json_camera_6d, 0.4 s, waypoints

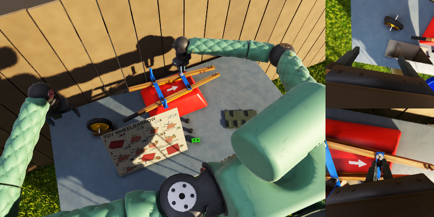R 118 -241 1412, 8 50 86, 74 -61 28, 16. L -449 47 1052, 8 50 86, 93 -34 11, 110. Base. Camera 1303, -8 -50 -87
{"right": {"position": [0.118, -0.241, 1.412], "rotation": [-0.666, -0.620, 0.415, 0.742, -0.608, 0.284], "gripper": 0.016}, "left": {"position": [-0.449, 0.047, 1.052], "rotation": [-0.348, -0.799, 0.491, 0.934, -0.338, 0.112], "gripper": 0.110}, "base": [0.000, 0.000, 0.000]}

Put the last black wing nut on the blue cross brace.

{"right": {"position": [0.118, -0.240, 1.415], "rotation": [-0.672, -0.614, 0.413, 0.736, -0.613, 0.287], "gripper": 0.000}, "left": {"position": [-0.450, 0.047, 1.052], "rotation": [-0.348, -0.799, 0.490, 0.934, -0.338, 0.113], "gripper": 0.110}, "base": [0.000, 0.000, 0.000]}
